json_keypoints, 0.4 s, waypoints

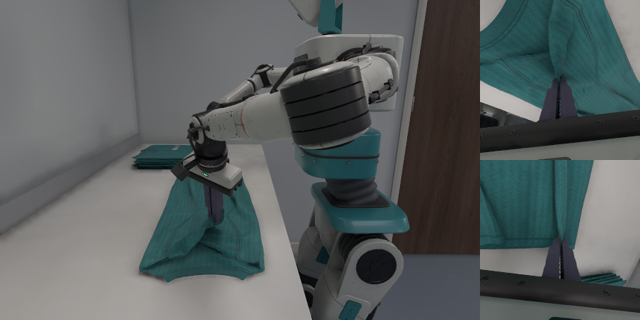R 506 -332 39, 41 3 -91, 91 6 41, 3. L 363 159 69, 1 -39 -92, 84 -49 22, 3. Base. Camera 295 856 399, 1 -97 -26, -100 -1 1
{"right": {"points": [456.8, -335.5, 148.1, 495.5, -332.8, 34.0, 516.7, -331.3, 43.6]}, "left": {"points": [362.0, 206.2, 179.5, 372.7, 153.4, 71.7, 353.1, 164.8, 66.7]}, "base": [0.0, 0.0, 0.000]}

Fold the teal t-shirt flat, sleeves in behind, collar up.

{"right": {"points": [445.9, -336.0, 137.6, 486.5, -333.2, 24.3, 505.0, -331.9, 32.7]}, "left": {"points": [336.2, 200.4, 157.0, 348.9, 151.1, 47.8, 331.6, 163.3, 42.4]}, "base": [-0.1, 0.0, 0.000]}
